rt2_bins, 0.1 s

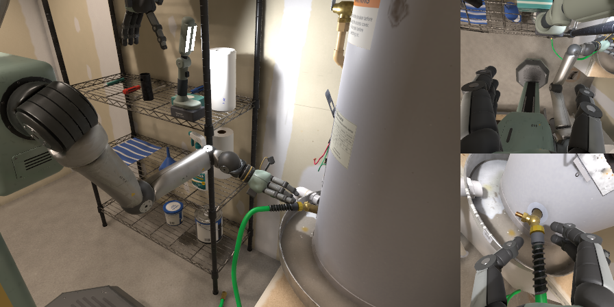R 580 -531 741, 24 -86 -45, -56 -50 66, 46, tips 0 -32 144, 23 30 146, 0 31 146, -23 103 129. L 483 -46 1213, 0 0 -100, 0 -100 0, 126, tips 0 76 145, 23 -74 147, 0 -74 147, -23 -74 147. Camera -194 -815 1355, 73 49 -48, 55 -83 0

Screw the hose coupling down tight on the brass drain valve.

0 128 124 125 128 128 128 165 128 129 128 128 127 128 128 128 128 128 128 128 128 128 128 128 128 128 0 128 128 128 128 128 128 128 128 128 128 128 128
